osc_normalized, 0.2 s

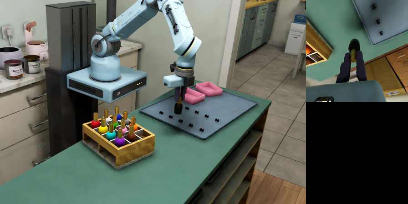R 608 -222 1041, 0 0 -100, 40 91 0, 14. Base. Camera 1105 -1252 1524, -47 78 -41, 84 54 7

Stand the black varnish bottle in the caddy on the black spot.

[-0.053, -0.286, 0.039, -0.001, 0.000, -0.139, 1.00, 0.000, 0.000, 0.000]
